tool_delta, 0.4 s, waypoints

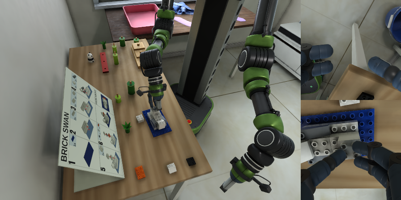R 36 631 498, -1 100 0, -36 0 93, 9, tips 0 -15 146, 12 10 145, -12 11 145. L 314 665 178, 1 100 1, -79 2 -61, 42, tips 0 30 129, 12 -29 131, -12 -29 131. Base. Camera 1464, 2 76 65, 100 -2 0

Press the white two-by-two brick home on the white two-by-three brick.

R500500503500500500546t500484500i500536503m500535503 L501501501500500500501t500501500i500499500m500500500 B500500500
